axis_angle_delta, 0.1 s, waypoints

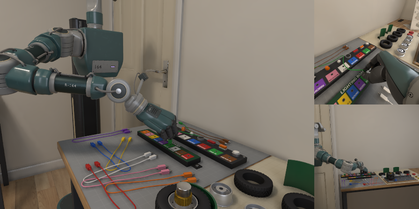R 557 6 58, -12 55 -83, 96 28 5, 0, tips 15 39 125, 17 55 126, 6 43 74, -10 40 66, -21 39 60. Base. Camera 980 -445 293, -72 66 -21, 67 74 3

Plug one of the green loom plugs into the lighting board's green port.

position: 0.0 0.0 -0.1; rotation: 0.22 0.97 0.11 0.9; thumb: 0.0 0.9 -0.2; index: 0.1 -1.0 -0.3; middle: 0.0 0.0 -0.3; ring: 0.0 0.1 -0.2; little: 0.0 0.0 -0.2
base: 0.0 0.0 0.0
